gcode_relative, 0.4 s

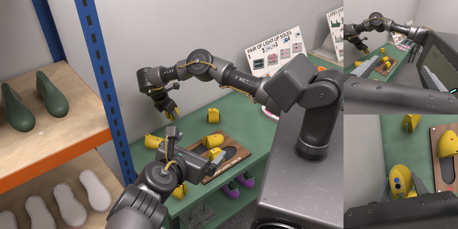R 621 -443 125, -15 -34 -93, -91 42 0, 53. L 297 42 475, -10 -94 -33, -99 14 -9, 110. Base. Camera 97 551 1019, 36 -69 -62, -91 -41 -8

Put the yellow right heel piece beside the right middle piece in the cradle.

T1 G91 G1 X-4.9 Y3.5 Z0.2 A0.1 B0.1 C4.2 S40.3
